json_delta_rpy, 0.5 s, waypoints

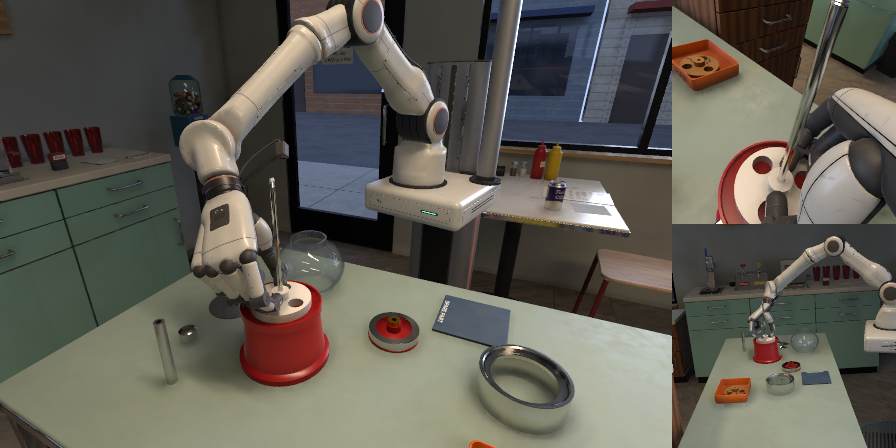R 700 105 110, -28 29 -91, 77 63 -3, 15, tips 25 36 156, 26 81 155, 9 64 89, -14 61 79, -31 60 72. Base. Camera 1019 505 450, -70 -61 -38, -65 76 -1

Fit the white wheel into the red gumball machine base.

{"arm": {"position": {"x": 2.9, "y": 2.6, "z": -0.3}, "rotation": {"roll": 0.2, "pitch": -0.1, "yaw": -0.1}, "grip": 0.18, "thumb": {"thumb_x": -0.6, "thumb_y": -5.5, "thumb_z": -0.7}, "index": {"index_x": -1.5, "index_y": 10.7, "index_z": 1.3}, "middle": {"middle_x": 0.0, "middle_y": -1.0, "middle_z": 2.0}, "ring": {"ring_x": 0.0, "ring_y": -1.0, "ring_z": 2.0}, "little": {"little_x": 0.0, "little_y": -1.0, "little_z": 2.0}}}
